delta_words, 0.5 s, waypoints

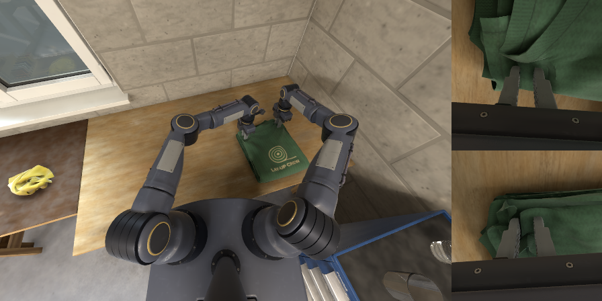R 302 762 597, 2 100 -5, 39 -5 -92, 17. L 105 761 516, 1 100 -4, 38 -5 -92, 17. Base. Head -2 61. Camera 1581, 0 88 48, 100 0 0

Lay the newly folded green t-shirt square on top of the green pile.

R right 1 down 1 near 3 tipaway 0 close 6 L right 1 down 1 near 3 tipaway 0 close 7 B500500500 E500500
